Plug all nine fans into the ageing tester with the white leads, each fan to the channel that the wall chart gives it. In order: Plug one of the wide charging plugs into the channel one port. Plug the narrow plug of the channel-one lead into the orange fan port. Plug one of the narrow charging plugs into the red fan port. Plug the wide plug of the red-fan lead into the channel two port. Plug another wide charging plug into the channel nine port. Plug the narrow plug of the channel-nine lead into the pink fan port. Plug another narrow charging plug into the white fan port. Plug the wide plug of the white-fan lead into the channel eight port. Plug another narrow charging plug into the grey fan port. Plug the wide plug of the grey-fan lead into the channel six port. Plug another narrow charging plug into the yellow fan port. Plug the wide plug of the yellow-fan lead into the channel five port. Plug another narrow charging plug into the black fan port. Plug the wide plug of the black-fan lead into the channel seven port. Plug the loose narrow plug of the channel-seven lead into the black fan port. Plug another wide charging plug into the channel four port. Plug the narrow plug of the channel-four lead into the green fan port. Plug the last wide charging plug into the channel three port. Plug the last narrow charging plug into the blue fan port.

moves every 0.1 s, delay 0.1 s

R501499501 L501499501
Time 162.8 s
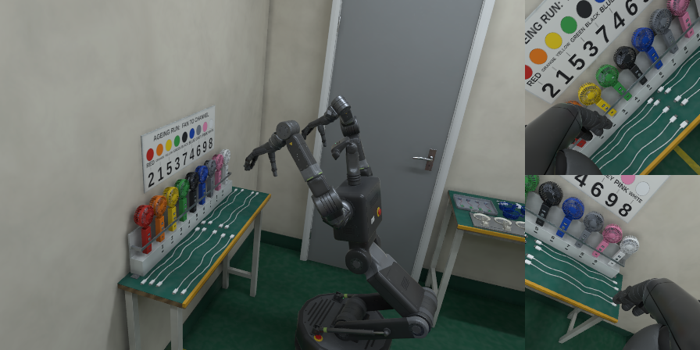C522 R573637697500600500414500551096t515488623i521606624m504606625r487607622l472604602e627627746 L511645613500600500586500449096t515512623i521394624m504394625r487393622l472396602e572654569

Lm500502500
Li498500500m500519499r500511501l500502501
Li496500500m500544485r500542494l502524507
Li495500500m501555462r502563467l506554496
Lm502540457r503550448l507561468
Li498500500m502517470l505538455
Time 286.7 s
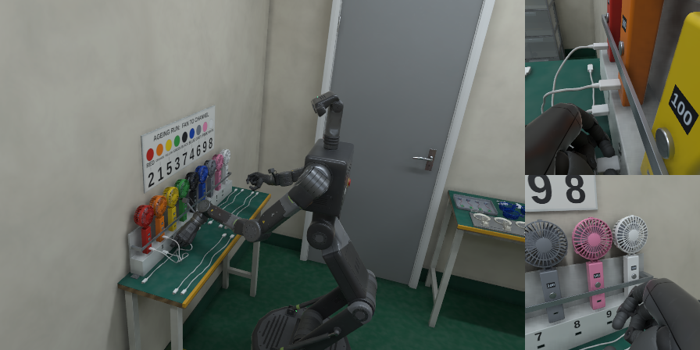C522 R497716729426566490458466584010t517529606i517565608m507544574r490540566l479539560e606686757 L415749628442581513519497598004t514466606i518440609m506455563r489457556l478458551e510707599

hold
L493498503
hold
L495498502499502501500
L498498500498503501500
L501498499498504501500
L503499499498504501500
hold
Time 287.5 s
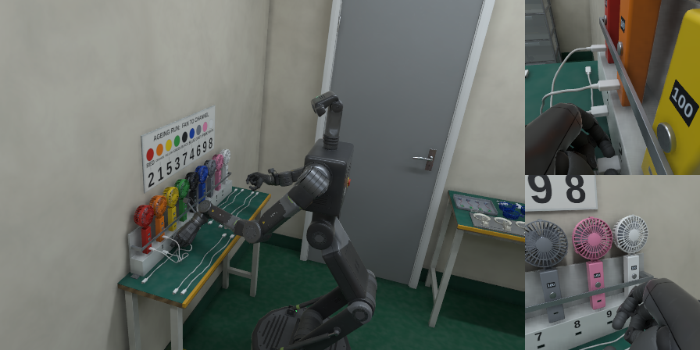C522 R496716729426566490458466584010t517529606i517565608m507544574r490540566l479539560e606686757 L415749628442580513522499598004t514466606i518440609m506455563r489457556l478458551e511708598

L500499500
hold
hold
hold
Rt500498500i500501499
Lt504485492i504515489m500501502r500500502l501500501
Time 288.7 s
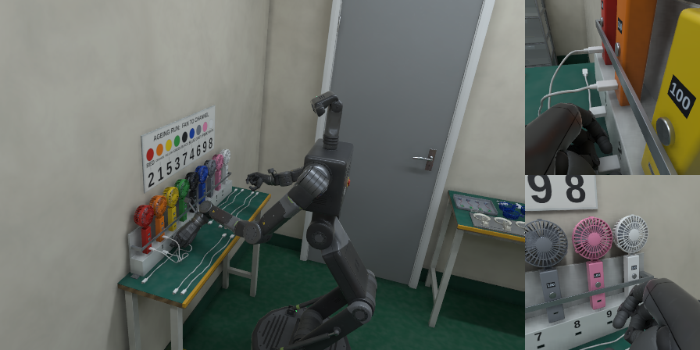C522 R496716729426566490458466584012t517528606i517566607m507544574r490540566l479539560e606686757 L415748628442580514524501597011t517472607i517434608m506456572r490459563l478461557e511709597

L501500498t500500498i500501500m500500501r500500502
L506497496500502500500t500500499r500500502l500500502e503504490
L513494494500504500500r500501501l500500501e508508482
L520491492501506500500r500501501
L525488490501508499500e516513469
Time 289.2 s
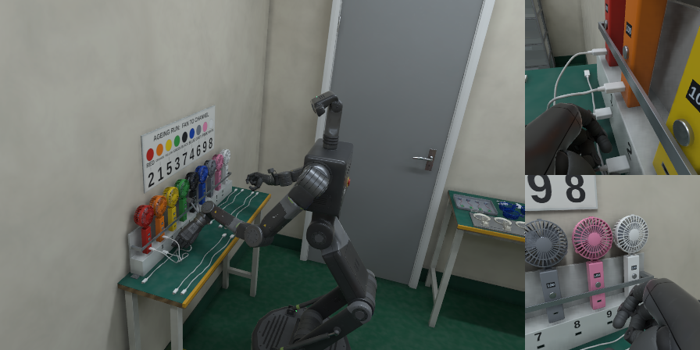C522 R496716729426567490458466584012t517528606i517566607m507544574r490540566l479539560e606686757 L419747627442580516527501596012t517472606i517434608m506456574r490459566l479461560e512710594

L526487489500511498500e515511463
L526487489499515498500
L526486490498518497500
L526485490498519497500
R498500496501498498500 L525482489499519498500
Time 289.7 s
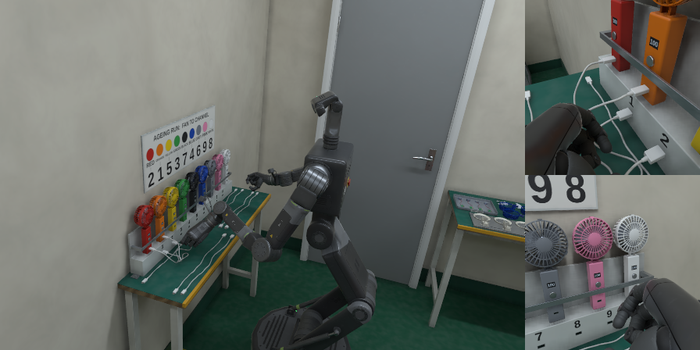C522 R496716729426566490458466584012t517528606i517566607m507544574r490540566l479539560e606686757 L432740623450582528549501587012t517472606i517434608m506456574r490460566l479461560e520715576

R494502493501496496500 L525481488499519499500
R489506488502492493500 L522481488498518504500e512493456
R485509483502489490500 L519481489498516509500
R482510480503487488500 L518480489499515513500
R481510478503486487500 L518479490499514514500
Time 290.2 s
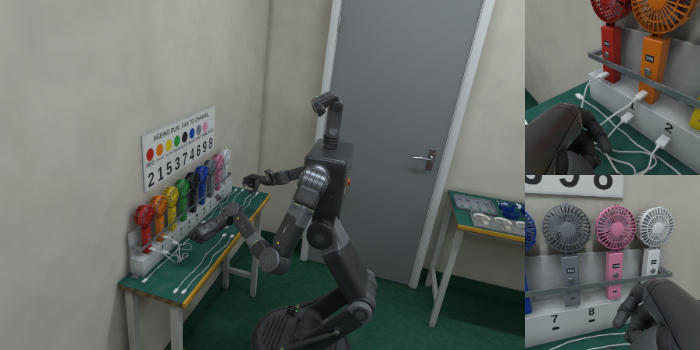C522 R491720722438576482442470576012t517528606i517566607m507544574r490540566l479539560e599687757 L445730617454579540575510566012t517472606i517434608m506456574r490460566l479461560e529713551

R481511478504485487500 L517478489499514514500
R481511478504485487500 L517477489499514513500
R481512479503486487500 L516478489499514512500e513476460
R481511479503486487500 L514479490499513512500e511475464
R482512480503485487500 L511484493499510509500e509480473
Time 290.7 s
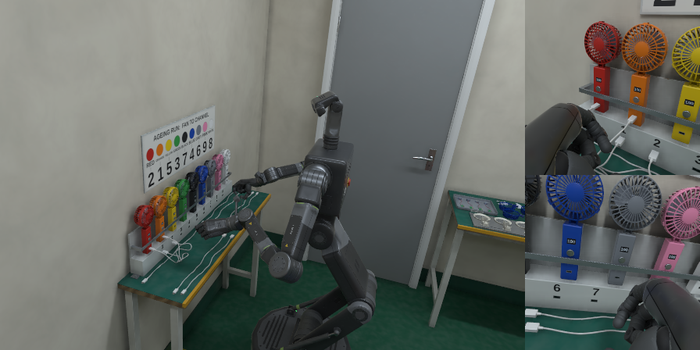C522 R483726712459588475422481559012t517528606i517566607m507544574r490540566l479539560e588689756 L453719612448570549583527548012t517472606i517434608m506456574r490460566l479461560e536705534

R482514481504485487500 L507490496499506506500e506487484
R480520479503487488500 L503495498500503503500
R477526475502490490500e463506483 L501498500
R476532474502492492500e465510479
R478532477502493494500e470511478 L500500500
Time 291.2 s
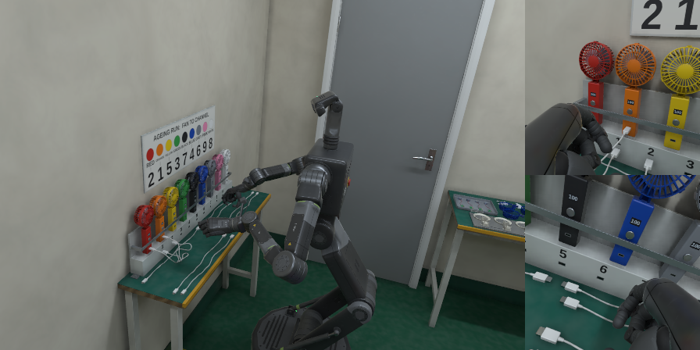C522 R474737701484595473408496540012t517528606i517566607m507544574r490540566l479539560e570689752 L455716611447566553585534541012t517472606i517434608m506456574r490460566l479461560e539699526

R484527483501495496500e479509482
R490517489501497498500
R495508495
hold
hold
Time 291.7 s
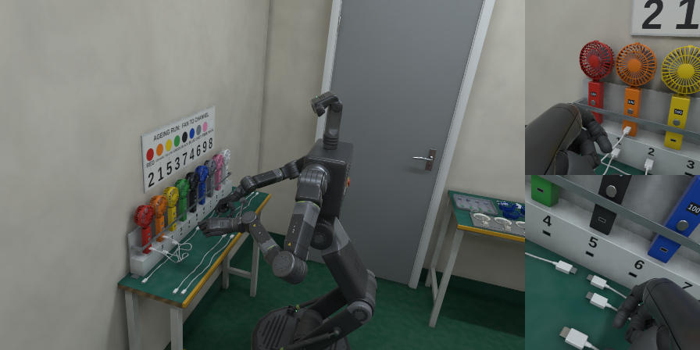C522 R467747694491596474406500533012t517528606i517566607m507544574r490540566l479539560e560693744 L455716611447566553585534541012t517472606i517434608m506456574r490460566l479461560e539699526

hold
hold
hold
R501499502 L500499501
R501499503 L501499502
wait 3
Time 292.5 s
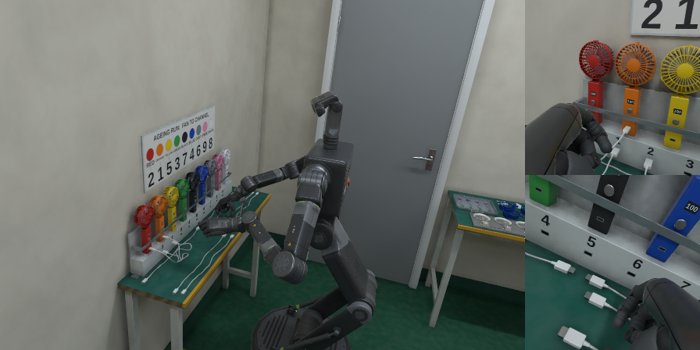C522 R468747695491596474406500534012t517528606i517566607m507544574r490540566l479539560e560693744 L455716611447566553585534541012t517472606i517434608m506456574r490460566l479461560e539699527

R500505498
R499512496
R499517495
R499518497500501500500
R500517497
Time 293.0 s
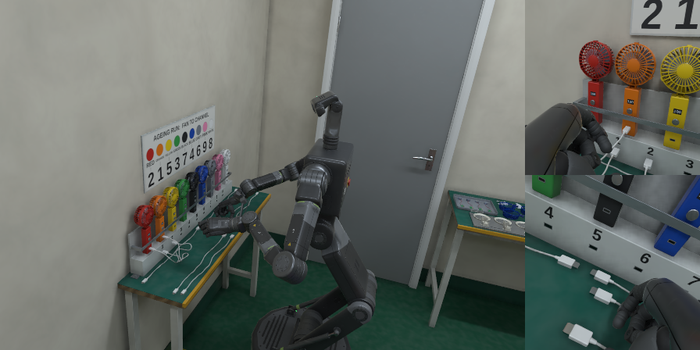C522 R467752693491596474406500534012t517528606i517566607m507544574r490540566l479539560e560695742 L455716611447566553585534541012t517472606i517434608m506456574r490460566l479461560e539699527

R500513499
R499508496
R498504492
R497501489
R496501490
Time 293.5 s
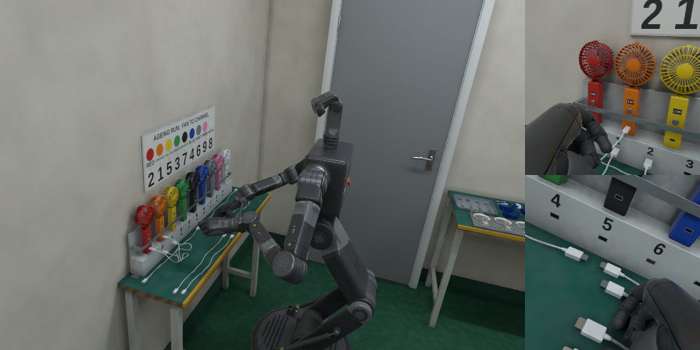C522 R466757690490596474406500534012t517528606i517566607m507544574r490540566l479539560e559698739 L455716611447566553585534541012t517472606i517434608m506456574r490460566l479461560e539699527

R497502492
R498503495
R499503497t500501501
Rt501500501
hold
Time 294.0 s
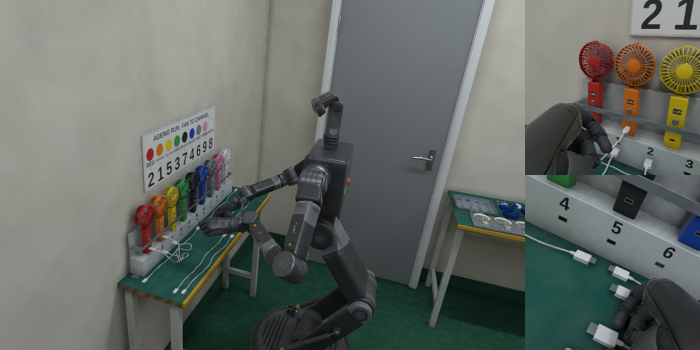C522 R465757688491596474406500534012t516528606i517566607m507544574r490540566l479539560e558699736 L456716611447566553584534541012t517472606i517434608m506456574r490460566l479461560e539699527

Rt502500501
hold
Rt501505501i500495501
hold
Rt501504500i501495500
R501503500t501502500i501494500
Rt501500500i500499499
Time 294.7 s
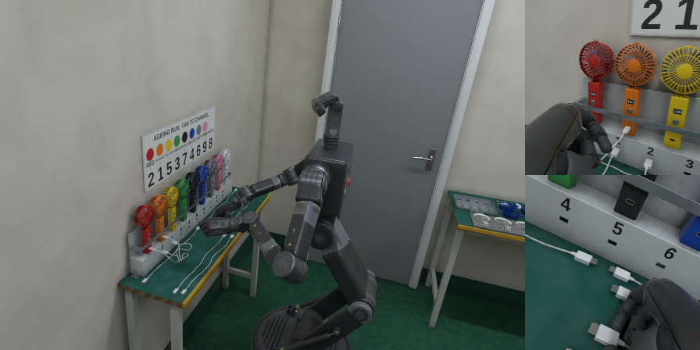C522 R465757687491596474406500534006t517532606i518561608m507544574r490540566l479539560e557699736 L455716611447566553584534541012t517472606i517434608m506456574r490460566l479461560e539699527

Rt501500499i500497498m500500499l500500499
Rt501503498i501496497m500500497r500500497l500500497
Rt501505498i501494497
R501499500t501504498m500500497r500500497l501500497
R501494500t500505498i501492497m500500497r500500497l501501498
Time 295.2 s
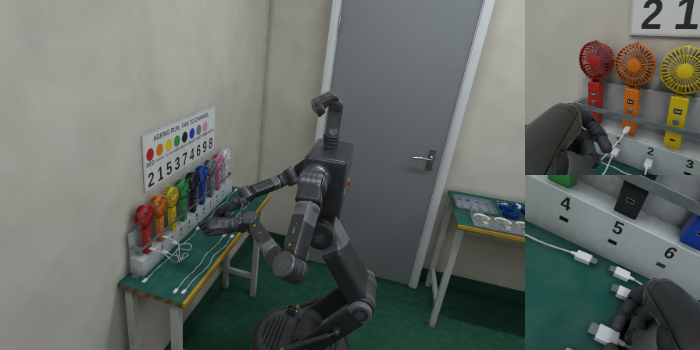C522 R465757687490596474406500534004t518533606i518560607m507544572r490540564l479539557e557699736 L455716611447566553584534541012t517472606i517434608m506456574r490460566l479461560e539699527

R501488501m500500497l501501498
R500484503500501500500m500500497r500500497l500500498e499493507
R502485506500504501500e501495506
R503488508499510502500m500500497r500501497l500500498e506501503
R504490511498515504500e510506500
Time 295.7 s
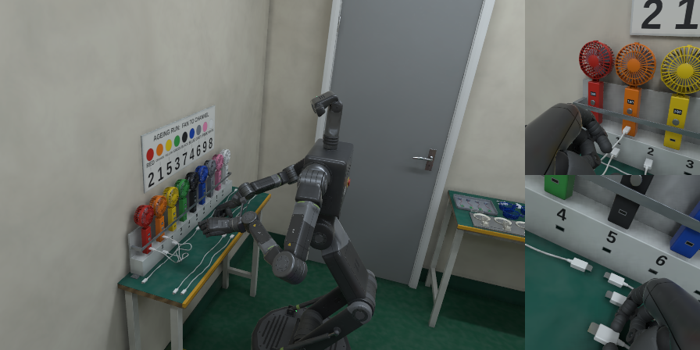C522 R465752688490596475407499536004t518533606i518560608m507544567r490540560l479540554e557697738 L455716611447566553585534541012t517472606i517434608m506456574r490460566l479461560e539699527

R506491514498518504500m500500497r500501498l500501498
R507492519499519505500
R507495522499519505500m500501498r499501499
R507496526498519505500
R507497528498520504500
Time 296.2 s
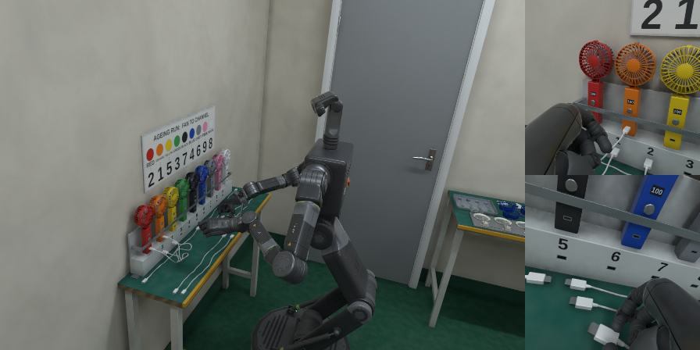C522 R468748696475594477422494562004t518533606i518560608m507544564r490541557l478541552e564701738 L455716611447566553585534541012t517472606i517434608m506456574r490460566l479461560e539699527

R507499530498520504500r500501499l500501499e512505502
R507500531499520505500e511504502
R507500533499520505500
R508500533498520505500
R507500534498520505500
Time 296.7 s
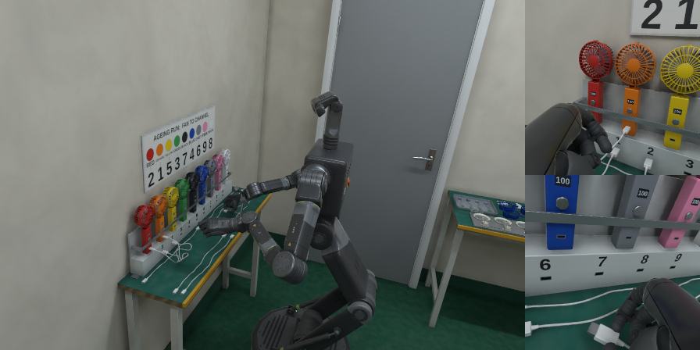C522 R471747712461591486449491585004t518533606i518560608m507545563r490542556l478542551e570704738 L455716611447566553585534541012t517472606i517434608m506456574r490460566l479461560e539699527

R507500533499519504500
R507500533499519504500e505502499
R507500533499520505500e504501499
R507500533499520505500e503502499
R507500532498520505500
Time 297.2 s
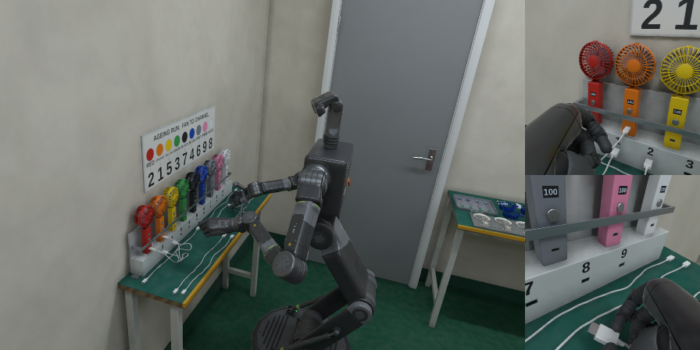C522 R474747729451587498481491598004t518533606i518560608m507545563r490542556l478542551e574705738 L455716611447566553584534541012t517472606i517434608m506456574r490460566l479461560e539699527

R506500532498520504500
R505500531498520504500
R501501529499518504500
R497503527499516504500
R492504525499514503500
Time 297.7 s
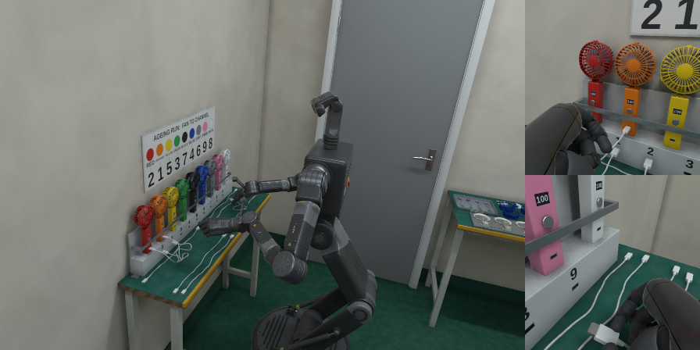C522 R476748745446583513515494599004t518533606i518560608m507545563r490542556l478542551e574707736 L455716611447566553584534541012t517472606i517434608m506456574r490460566l479461560e539699527

R486506525499512503500e480497494
R483507522499510502500
R484506518500508502500
R489504512500506501500
R495501506500503501500
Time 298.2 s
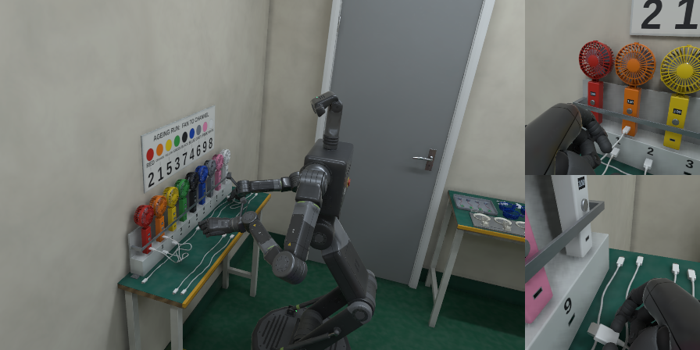C522 R470751757446581523535497594004t518533606i518560608m507545563r490542556l478542551e564706732 L455716611447566553584534541012t517472606i517434608m506456574r490460566l479461560e538700527

hold
hold
R498500502500497500500
R495500503501495500500t499504498r500501500
R494500503501495500500i502494497
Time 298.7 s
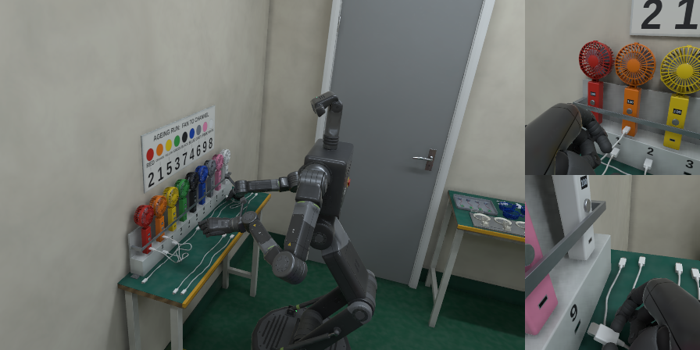C522 R468751759445580524536497593004t518533606i518560608m507545563r490542556l478542551e563706731 L455716611447566553584534541012t517472606i517434608m506456574r490460566l479461560e538700527

R495500502t499503498i501494497
R497499502500498500500
R498499500500499500500t500502498
R500499500i501495497
hold
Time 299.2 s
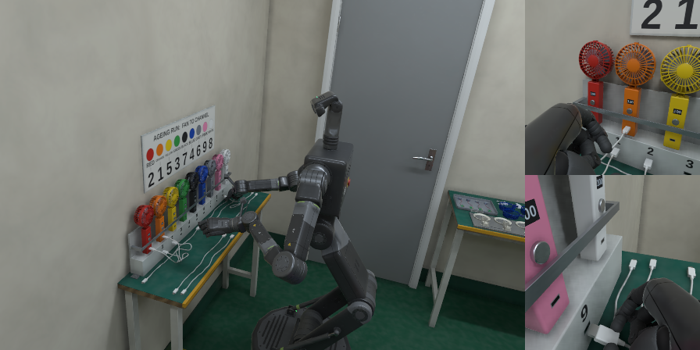C522 R466751760444580521531496595004t517533606i518560608m507545563r490543556l478542551e562705732 L455716611447566553585534541012t517472606i517434608m506456574r490460566l479461560e538700527

Rt499502499l500500501
R500499501m500500501
R499499502
R498499502
R498499501
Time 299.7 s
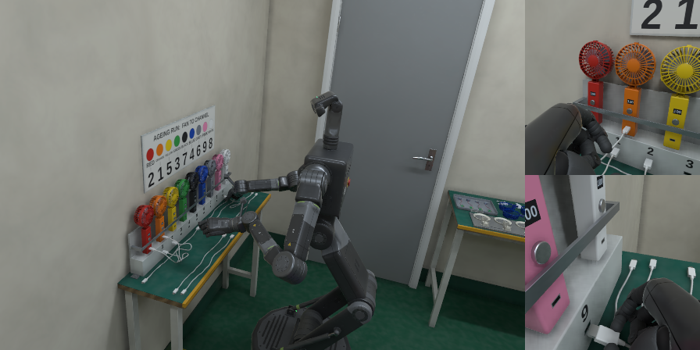C522 R466751760444580522531496595004t516533606i518560608m507545564r490543556l478542551e562705732 L455716611447566553585534541012t517472606i517434608m506456574r490460566l479461560e538700527

R499498501i501495498r500499501
R500496500
R501493500
R501492500
R500494501
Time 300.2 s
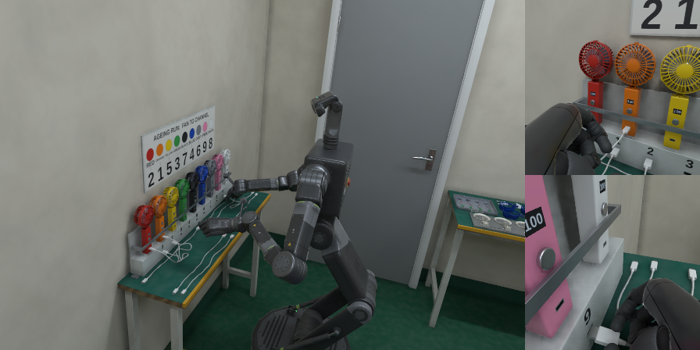C522 R465750760444580522531496595004t516533606i518560608m507545564r490542557l478542552e562705732 L455716611447566553585534541012t517472606i517434608m506456574r490460566l479461560e538700527

Rt501501499
R500499500
Rl501499500
hold
hold
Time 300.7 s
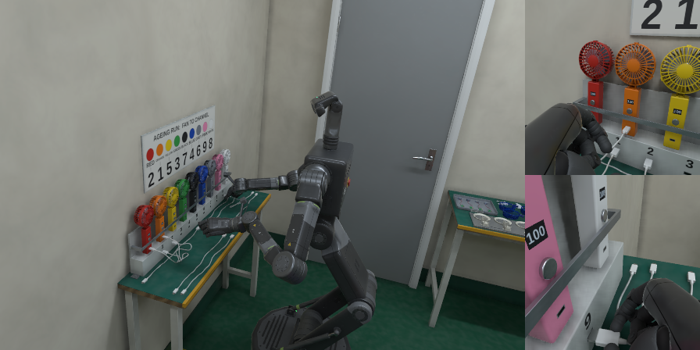C522 R465749760444580522531496595004t516533606i518560608m507545564r490542557l478542552e562705732 L455716611447566553585534541012t517472606i517434608m506456574r490460566l479461560e538700527

Rt501506497i502490495m500500502r500500501l500500501
Rt502513493i503485491
R499499501498502500500t502518490i504481487m499500500
R497499501497503501500m500500498r500501499l501500499
R496499501496504502500t503519489i505479486r500501498
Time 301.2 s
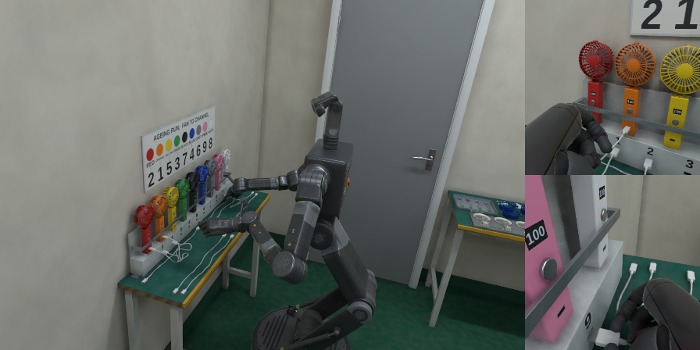C522 R465749760444580521533498594004t516533606i518560608m506545565r490542558l478541553e562704732 L455716611447566553584534541012t517472606i517434608m506456574r490460566l479461560e538700527

R495499500496504502500l500501499
R494499501496504501500m500500499l500501499
R494499501497504501500
R494498501
R495499501499501501500
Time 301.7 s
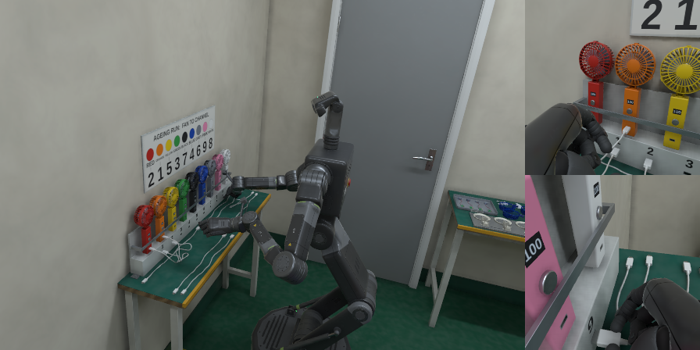C522 R464749760444580521540504592004t515533606i518560609m507545563r490543556l478542551e559704730 L456716611447566553584534541012t517472606i517434608m506456574r490460566l479461560e538700527

hold
hold
R494498501
R493498501500501500500
R492498502500502500500
R491498502500502501500
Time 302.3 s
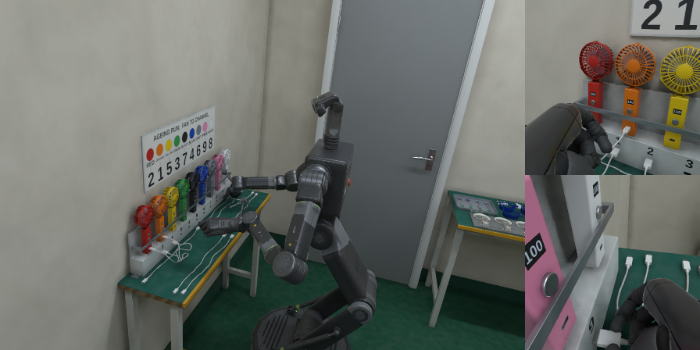C522 R464749760444581521541505591004t515533606i518560609m507545563r490543556l478542551e558704730 L456716611447566553584534541012t517472606i517434608m506456574r490460566l479461560e538700527

R490498502500502501500
R491498502501502500500
R492498502
hold
hold
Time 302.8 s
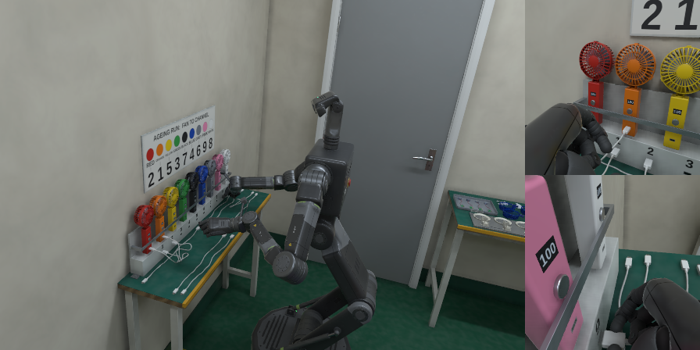C522 R462749761445580523544504590004t513534606i518560609m507545563r490543556l478542551e555703728 L456716611447566553584534541012t517472606i517434608m506456574r490460566l479461560e538700527

hold
Rt508519490
hold
hold
hold
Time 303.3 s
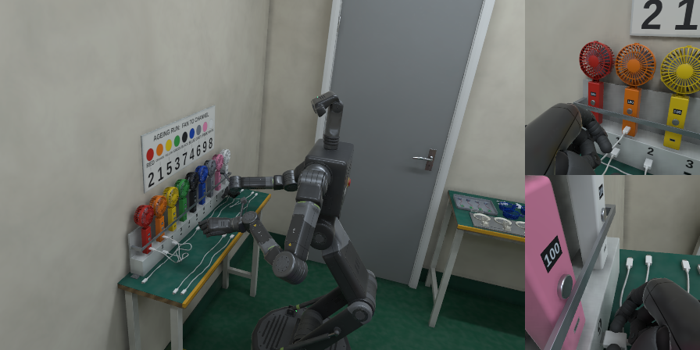C522 R462749761445580523544504590004t514533606i518559609m507545563r490543556l478542551e555703728 L456716611447566553584534541012t517472606i517434608m506456574r490460566l479461560e539700527

R494499501
R493499502
R493498502501500500500
R493498502
hold
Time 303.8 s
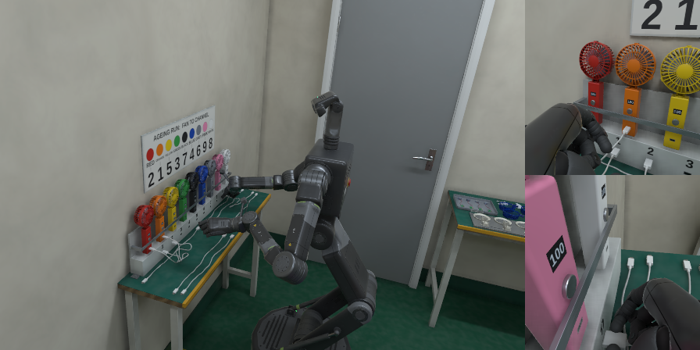C522 R461749761445580524544503590004t514533606i518559609m507545563r490543556l478542551e554703728 L456716611447566553584534541012t517472606i517434608m506456574r490460566l479461560e538700527

hold
R496499501501498500500
R499499500502497500500
R501499499503496500500
R503500498503496499500e506500506
